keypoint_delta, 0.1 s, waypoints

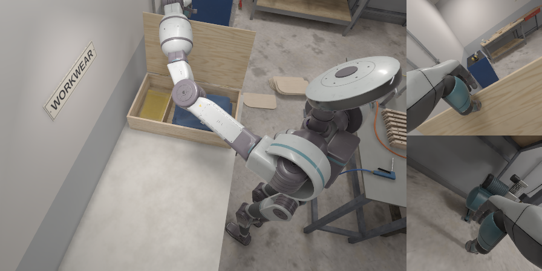R 419 1763 967, -19 98 4, -95 -20 26, 64, tips 21 16 153, 30 100 155, 5 101 155. L -40 797 1261, 6 96 26, -17 27 -95, 36, tips 21 -30 153, 30 -86 155, 6 -87 154. Base. Camera 2146, 5 84 54, 100 -6 0

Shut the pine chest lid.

R501501499498500502498499502t500500500i500500500m500500500 L500505498500499505498501496t500500500i500500500m500502500 B499500500
